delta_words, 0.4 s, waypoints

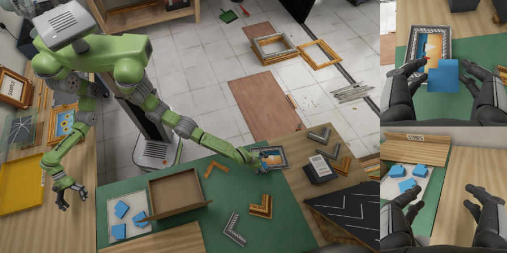R -694 1015 81, 36 57 -74, -90 0 -44, 86, tips 18 -51 146, 18 51 147, -18 51 147, -18 -51 147. L 332 1084 288, 63 78 5, 8 0 -100, 66, tips 18 41 147, 18 -40 147, -18 -41 147, -18 41 147. Base. Camera 1162, -7 89 45, 100 8 0

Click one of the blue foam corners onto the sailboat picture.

R right 0 open 1t500500501i500500500m500500500r500500500 L right 1 down 27 near 2 tipleft 1t500500500i500500500m500501501r500499501 B500500500
